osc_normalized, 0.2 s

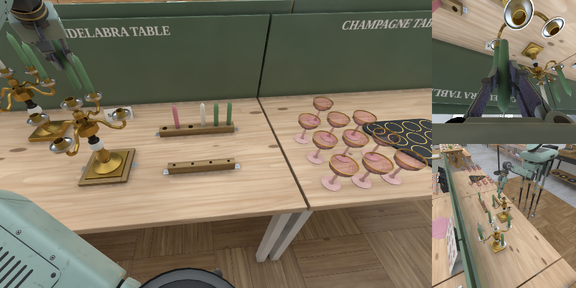R 908 168 1138, 53 8 -85, -15 99 0, 20. Base. Camera 232 -30 1353, 67 -26 -70, -36 -93 0

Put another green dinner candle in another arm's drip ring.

[-0.038, 0.331, 0.022, 0.012, -0.003, 0.100, 1.00, 0.000, 0.000, 0.000]
